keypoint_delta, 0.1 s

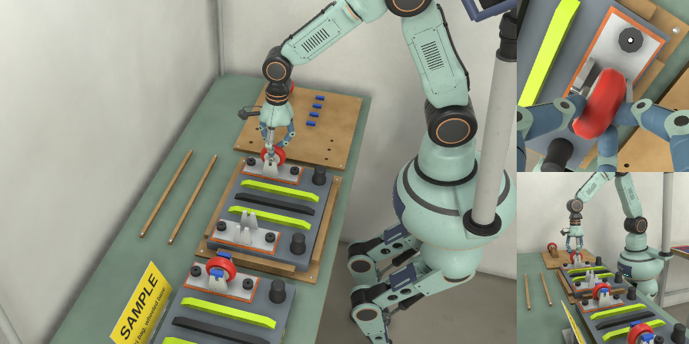R 52 962 1144, -2 100 -8, 29 8 95, 21, tips 0 -24 146, 12 11 143, -10 11 143. Base. Camera 1074, 1 68 73, 100 -1 0

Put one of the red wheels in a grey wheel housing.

R500505500504501514496499486t500513495i494493496m506492495 B500500500
